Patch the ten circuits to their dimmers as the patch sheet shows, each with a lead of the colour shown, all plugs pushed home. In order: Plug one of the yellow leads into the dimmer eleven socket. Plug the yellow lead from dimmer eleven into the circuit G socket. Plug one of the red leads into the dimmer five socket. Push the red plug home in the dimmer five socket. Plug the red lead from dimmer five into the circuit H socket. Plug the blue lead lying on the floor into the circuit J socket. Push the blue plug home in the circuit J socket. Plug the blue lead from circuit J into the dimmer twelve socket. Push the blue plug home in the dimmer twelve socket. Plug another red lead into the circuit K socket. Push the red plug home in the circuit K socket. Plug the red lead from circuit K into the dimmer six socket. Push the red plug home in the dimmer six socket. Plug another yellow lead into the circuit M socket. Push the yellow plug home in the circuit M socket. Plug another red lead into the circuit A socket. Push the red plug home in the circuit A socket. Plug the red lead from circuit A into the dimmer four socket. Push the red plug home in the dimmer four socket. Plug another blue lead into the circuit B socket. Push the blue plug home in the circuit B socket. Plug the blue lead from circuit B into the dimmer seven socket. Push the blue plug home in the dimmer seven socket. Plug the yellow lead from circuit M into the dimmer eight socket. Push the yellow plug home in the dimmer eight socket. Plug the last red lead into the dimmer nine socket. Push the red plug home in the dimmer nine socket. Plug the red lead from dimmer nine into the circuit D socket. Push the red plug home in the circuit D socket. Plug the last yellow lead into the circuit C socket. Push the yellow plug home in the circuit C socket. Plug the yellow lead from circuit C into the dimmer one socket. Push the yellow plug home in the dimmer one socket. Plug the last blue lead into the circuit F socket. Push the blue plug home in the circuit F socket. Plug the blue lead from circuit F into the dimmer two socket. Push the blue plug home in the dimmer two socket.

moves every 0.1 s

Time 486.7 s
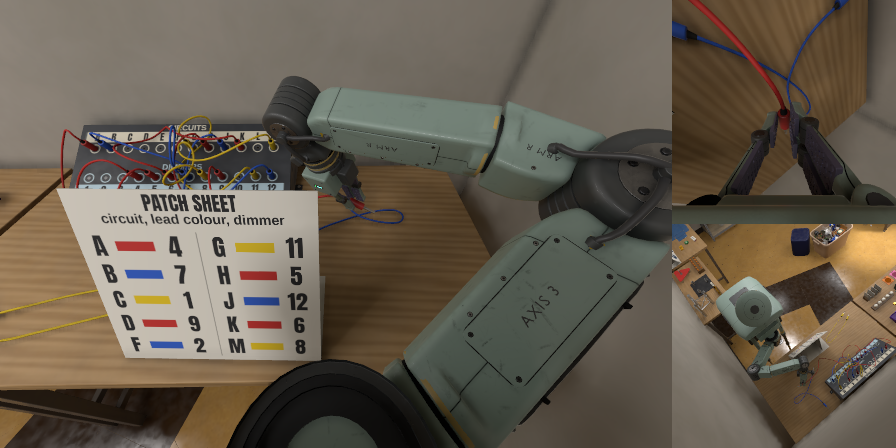C547 R508590356536588530550454573015e564538296 E498547

R505470508518514511500
R505467508520512510500e513501481
R505467508521510511500e514504480
R505469509522509511500
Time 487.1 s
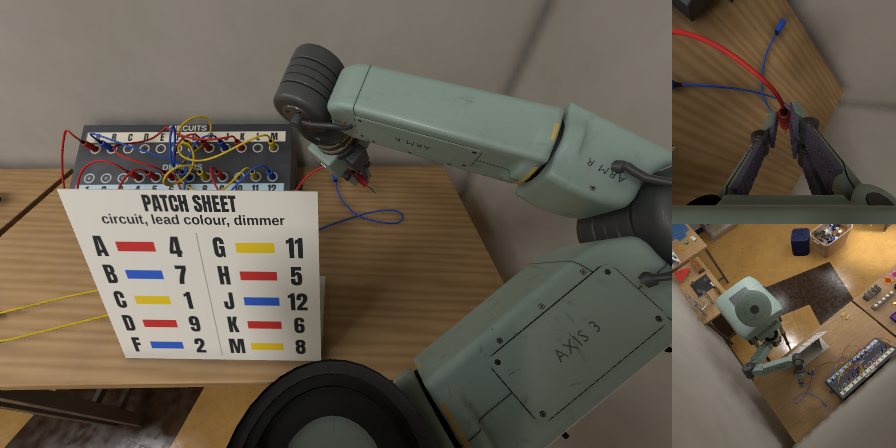C547 R510575360529581551570446547015e570538287 E498547

R506470509522509511500
R505473507521509511500
R505474507522510511500
R505475507521511511500
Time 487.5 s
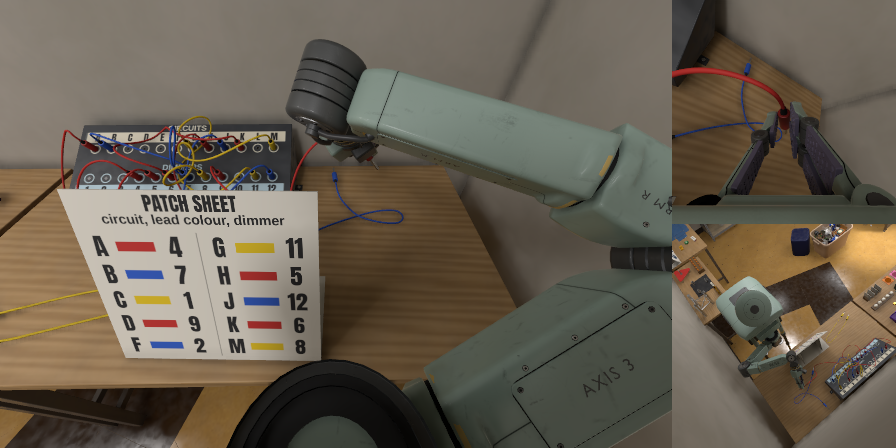C547 R512565363526567569582447521015e575541279 E498547

R505476507520512512500
R506473508520513512500
R506469508520512512500
R507464509516510510500
